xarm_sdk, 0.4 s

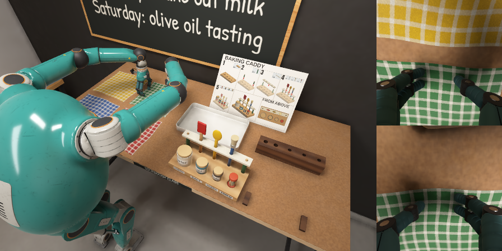R 629 -100 17, -1 0 -100, -100 -4 1, 50, tips 0 -34 146, 12 33 147, -12 33 147. L 624 103 17, -1 0 -100, 100 3 -1, 50, tips 0 34 145, 12 -33 146, -12 -33 147. Base. Camera -192 -674 828, 61 35 -71, 50 -87 0
right.set_servo_cartesian([629.4, -99.6, 16.9, 179.3, -0.1, -87.8])
right.set_gripper_position(336)
right.move_thumb(0.0, -33.9, 145.7)
right.move_index(11.5, 33.0, 146.6)
right.move_middle(-11.5, 33.0, 146.6)
left.set_servo_cartesian([624.3, 102.5, 16.9, -179.5, -0.3, 91.9])
left.set_gripper_position(334)
left.move_thumb(0.0, 34.0, 145.3)
left.move_index(11.5, -32.7, 146.4)
left.move_middle(-11.5, -32.7, 146.6)
base.move(0.0, 0.0, 0.0)

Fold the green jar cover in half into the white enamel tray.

right.set_servo_cartesian([629.4, -99.7, 14.0, 179.3, -0.1, -87.8])
right.set_gripper_position(161)
right.move_thumb(0.0, -16.6, 140.9)
right.move_index(11.5, 20.1, 143.6)
right.move_middle(-11.5, 19.8, 143.6)
left.set_servo_cartesian([624.4, 102.5, 15.0, -179.4, -0.3, 91.9])
left.set_gripper_position(163)
left.move_thumb(0.0, 16.9, 141.3)
left.move_index(11.5, -19.6, 143.5)
left.move_middle(-11.5, -19.6, 143.6)
base.move(0.0, -0.1, 0.0)
